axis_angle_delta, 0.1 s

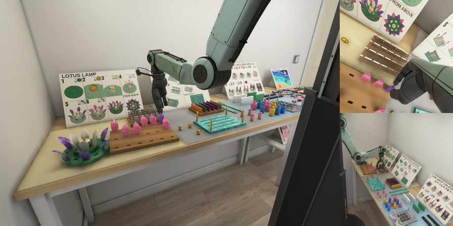R 450 -306 78, -32 48 -81, 32 -75 -57, 4, tips 19 40 149, 21 73 150, 8 52 89, -14 48 80. Base. Camera 209 425 357, 24 -90 -36, -97 -25 -2

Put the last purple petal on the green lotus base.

position: -0.1 0.1 -0.2; rotation: -0.33 0.09 0.94 0.2; thumb: 0.0 -0.1 0.0; index: 0.0 0.0 0.0; middle: 0.0 0.0 0.0; ring: 0.0 0.0 0.0
base: 0.0 0.0 0.0
